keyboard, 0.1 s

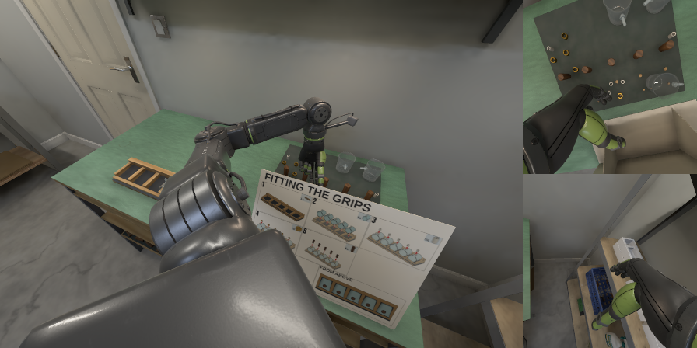R 520 109 -58, 0 100 0, 91 0 41, 96, tips 15 -12 123, 21 106 124, 4 106 125, -13 107 122, -28 104 102. L 182 466 412, 3 66 -75, -9 -75 -66, 80, tips 15 1 125, 23 -94 126, 6 -94 126, -10 -40 66, -21 -39 59. Base. Head 66 46. Camera 614, 0 72 69, 100 0 0

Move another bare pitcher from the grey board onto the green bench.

L> d5 s3 i2 j1
